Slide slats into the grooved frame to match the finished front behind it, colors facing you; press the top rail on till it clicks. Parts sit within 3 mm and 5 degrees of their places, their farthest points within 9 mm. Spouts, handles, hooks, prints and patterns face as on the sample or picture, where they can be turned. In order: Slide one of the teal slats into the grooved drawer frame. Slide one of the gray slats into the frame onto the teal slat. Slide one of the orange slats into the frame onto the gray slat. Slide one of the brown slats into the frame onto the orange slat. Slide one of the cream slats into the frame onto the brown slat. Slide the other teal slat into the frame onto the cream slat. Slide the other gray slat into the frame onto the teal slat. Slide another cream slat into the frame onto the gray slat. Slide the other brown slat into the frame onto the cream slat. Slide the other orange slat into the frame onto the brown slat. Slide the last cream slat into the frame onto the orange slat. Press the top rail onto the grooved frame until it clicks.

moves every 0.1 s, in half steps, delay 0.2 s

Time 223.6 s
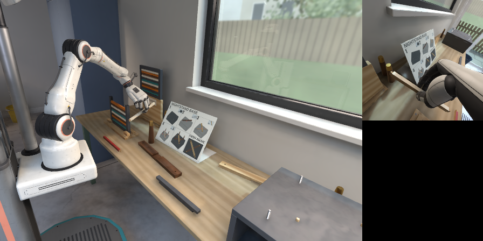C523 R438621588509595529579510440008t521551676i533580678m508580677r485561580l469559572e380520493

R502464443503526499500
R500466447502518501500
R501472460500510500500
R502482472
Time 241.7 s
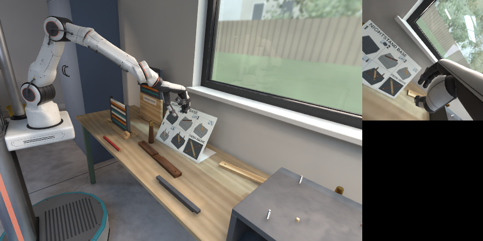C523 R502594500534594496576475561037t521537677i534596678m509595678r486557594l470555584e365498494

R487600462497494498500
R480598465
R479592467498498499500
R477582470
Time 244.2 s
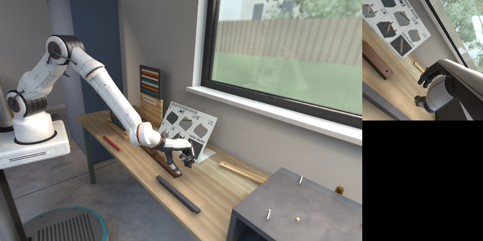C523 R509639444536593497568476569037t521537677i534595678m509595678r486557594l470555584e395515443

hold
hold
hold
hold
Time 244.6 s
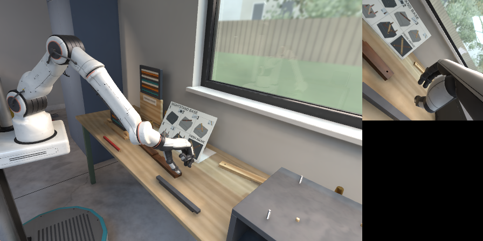C523 R509639444536593497568476569037t521537677i534595678m509595678r486557594l470555584e394515443

R492504497
R488510492502500501500
R481520485509500504500
R477528477517498507500
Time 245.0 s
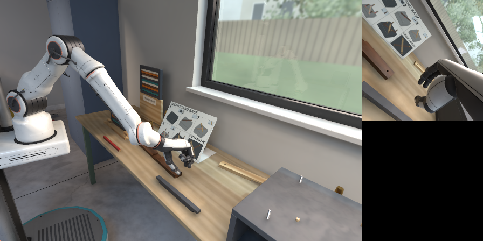C523 R508640444536593497568476569037t521537677i534595678m509595678r486557594l470555584e394515443

R474534475522498510500
R473534472525498512500
R472534474524498511500
R474532475519500508500
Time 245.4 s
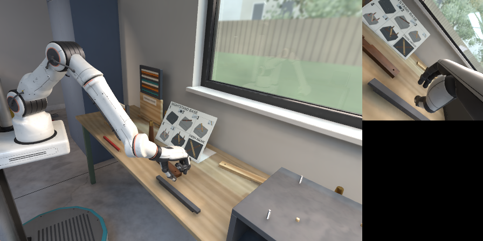C523 R503646440530595510569471566037t521537677i534596678m509595678r486557594l470555584e397520437

R480524484511500505500
R485514490505500503500
R492504497
hold
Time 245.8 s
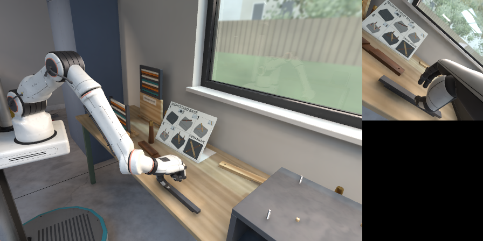C523 R498653436525594522570467563037t521537677i534595678m509595678r486557594l470555584e399528430

hold
R500498500
R500500500
R501506503499500502500
R502514504495500504500
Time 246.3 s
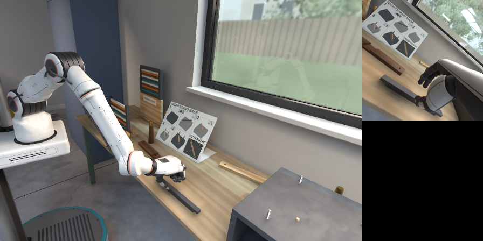C523 R497653435524595522571467563037t521537677i534596678m509595678r486557594l470555584e399528429

R507522507491502510500
R515526510487502515500
R518526512484502516500
R517528511483502515500
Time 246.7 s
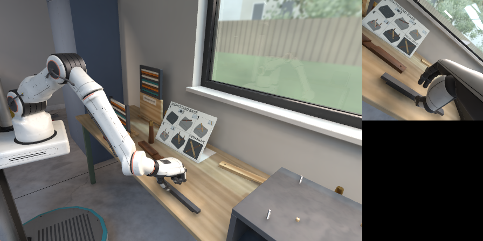C523 R498657436520596518572473563037t521537677i534595678m509595678r486557594l470555584e400530430

R512532508488502511500
R507536504494502506500
R499532502
R497520501498500499500
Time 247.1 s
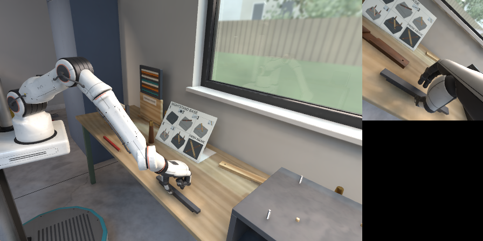C523 R502664437508599508575488565037t521537677i534596678m509595678r486557594l470555584e405534435

R497506501
hold
hold
R497504501t500505500i500495500m500494500
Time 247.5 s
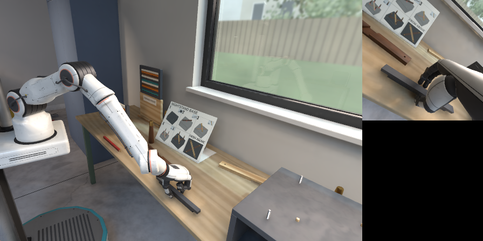C523 R502669437507599507576490564037t522538677i534596678m509595678r486557594l470555584e406537435

Rt500511500i500489500m500488500
Rt500505499i500498500m500498499
R497504501t501517496i499493498m500493497r500500497l500501498
Rt502529490i498487495m499487494r500500496l501500496
Rt503536486i497482494m499482493r500500496l501501496
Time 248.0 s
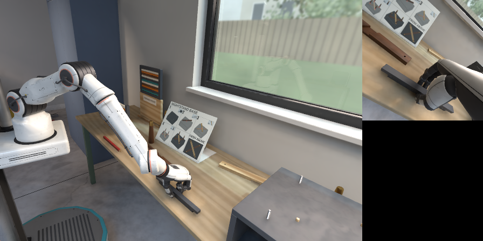C523 R502669437507600507576490564022t522544677i534588678m509587678r486557594l470555584e406537435

Rr500500496l501501496
Rt503533487r500501496l501501497
R497492501r500501496l501501497
R496480502r500501496l500501497
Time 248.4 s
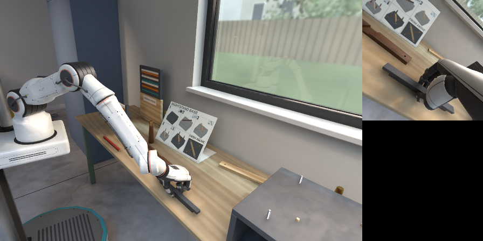C523 R502669437508599507576490565016t522549675i533586677m508587677r486557589l470557579e406537435

R499462502t503532487r500501496l500501497
R498444503t503531488r500501496l500501497
R493424510
R490408518499500497500t502529488i498485495m499485493r499502497l500501498
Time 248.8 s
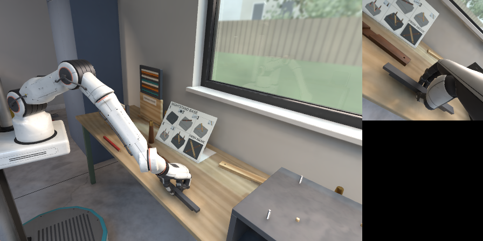C523 R502666437508599507576490564016t522549675i533587677m508586677r486558584l470558575e405534435

R485400529497500493500t502529489
R479402539497500491500i498486496m500486494
R475402548496498485500t502528489r500501499
R471410553495498482500
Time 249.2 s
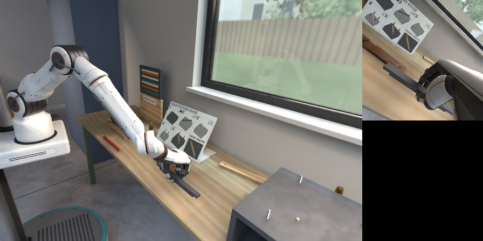C523 R500648441511599506576488564016t522549675i533586677m508586677r486560580l469559573e398521439

R469412561495498482500
R466416564495498482500t502526490i498487495
R466420569497498483500t501526491m499487495
R466424569499496487500t501525491i499488496
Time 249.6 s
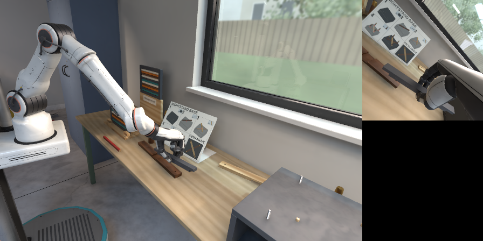C523 R495628452524597502573481565016t522549675i533586678m509586677r486561579l469559572e384504448

R465424570503496492500
R465426573504498498500
R465430573506498502500
R466430576506498502500
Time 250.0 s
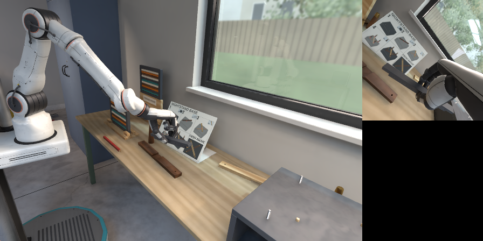C523 R488610467535594501570474567016t522549676i534586677m509586677r486561579l469559572e368493456

R464432575506500502500
R464432575506500502500
R463434576508498503500
R462436578
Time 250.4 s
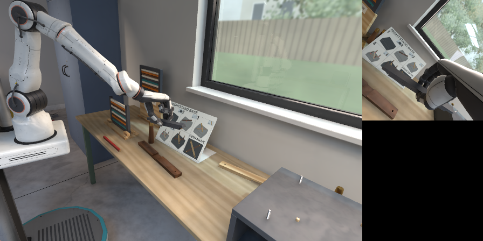C523 R481596483534594504570472566016t522549676i534586677m509586677r486561579l469559572e353487462

R462438578505498503500
R460438577508498503500
R460440577508500503500
R456442579508500503500
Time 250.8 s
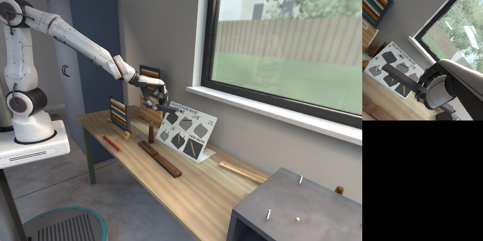C523 R473582501532594508570471565016t522549676i534586677m509586677r486561579l469559572e340485465

R455442581508498503500
R453444580508498503500
R453448580508500503500
R451452580508500503500
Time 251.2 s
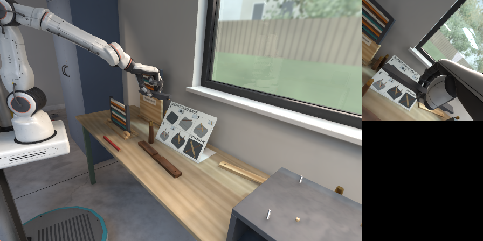C523 R463570518531594512570469564016t522549676i534586677m509586677r486561579l469559572e329485464

R448456583507498504500
R446460584508498506500
R444468583508500506500
R438474584508500506500
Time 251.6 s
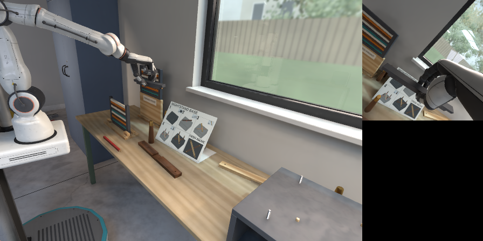C523 R453560536529594516571468563016t522549676i534586677m509586677r486561579l469559572e323485461

R435482586508498506500
R434492583507498504500
R433502581507498504500
R429510580508498506500
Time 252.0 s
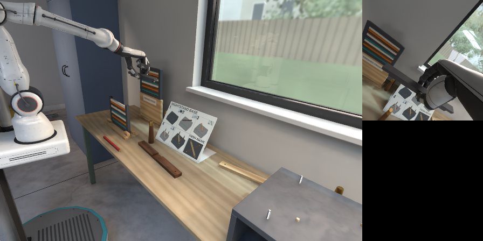C523 R440554555525595520572467562016t522549676i534586677m509586677r486561579l469559572e321485457

R430520576507500507500
R428528574507500507500
R429538573507498507500
R431544567506498506500
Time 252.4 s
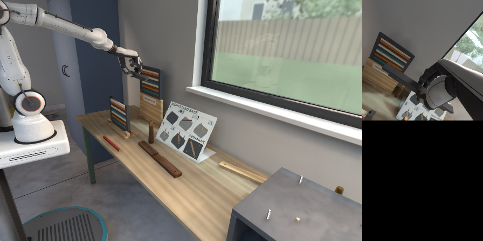C523 R425556572523594524573467560016t522549676i534586677m509586677r486561579l469559572e324485456

R434552562
R435558560
R438564557499500502500
R440568553497500501500
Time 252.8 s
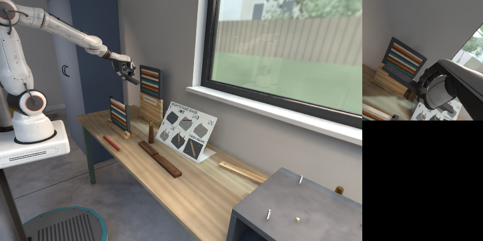C523 R410566588520594526574468560016t522549676i534586677m509586677r486561579l469559572e329485461

R444574551495498497500
R446578548494498494500
R451582544494500494500
R457582539496500492500
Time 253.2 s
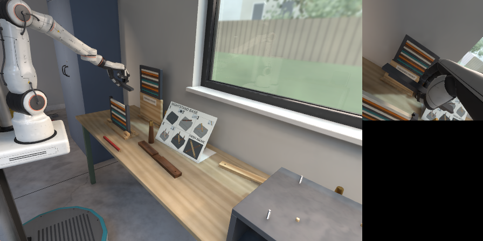C523 R397581600521595524573469561016t522549676i534586677m509586677r486561579l469559572e334485473

R465574530496498495500
R472562520
R482542512500500500500
R489524505t502524492i498489497m499487494
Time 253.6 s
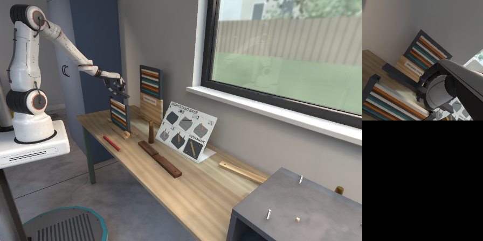C523 R388599609526595519571468562016t522549676i534586677m509586677r486561579l469559572e335488490

R497508501
hold
hold
Rt501523491i498490496
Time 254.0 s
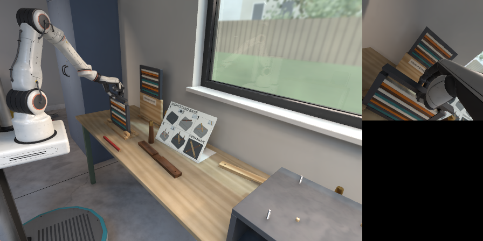C523 R385606611526595519571468562016t522549676i534586678m509586677r486561579l469559572e336490495

Rt501522492
R506498502499498502500m500488495
R509498504498496503500t502525491i498489496m500487494
R508500503t502527490i498488496m499486494
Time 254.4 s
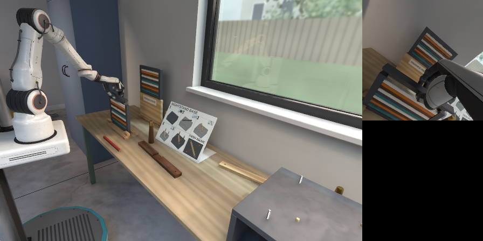C523 R385606611526595519571468562016t522548676i533586677m509586677r486561579l469559572e336490495

R503506499
R499510497t502528490
R499512497498500499500
R496510502
